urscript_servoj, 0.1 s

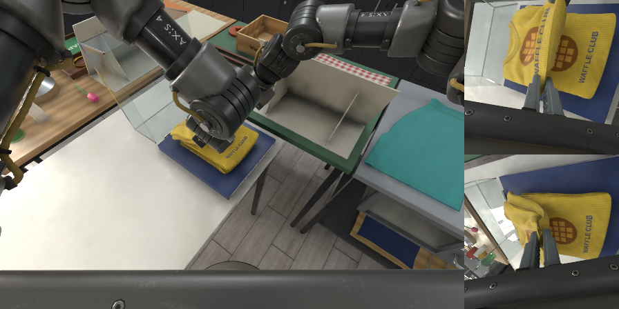R joints 99 17 -108 87 -44 10 18, 602 -10 163, 13 48 -87, -51 -72 -48, 8. L joints 116 -10 -125 120 -70 -17 -5, 497 64 162, 55 15 -82, -52 -71 -47, 7. Torso joints 735. Base. Head 0 56. Camera 121 0 618, 56 0 -83, 0 -100 0
servoj([1.7210, 0.2935, -1.8914, 1.5243, -0.7697, 0.1713, 0.3220]) # right
rq_move(237) # right
servoj([2.0301, -0.1803, -2.1848, 2.0871, -1.2253, -0.3046, -0.0798]) # left
rq_move(239) # left
set_torso([0.735])
set_base([0.000, 0.000, 0.0000])
set_head([-0.0019, 0.9775])

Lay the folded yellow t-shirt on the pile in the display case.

servoj([1.7076, 0.3193, -1.8976, 1.5549, -0.7665, 0.1562, 0.3156]) # right
rq_move(241) # right
servoj([2.0074, -0.2189, -2.1898, 2.0857, -1.2367, -0.3281, -0.0271]) # left
rq_move(241) # left
set_base([0.000, 0.000, 0.0001])
set_head([-0.0043, 0.9762])
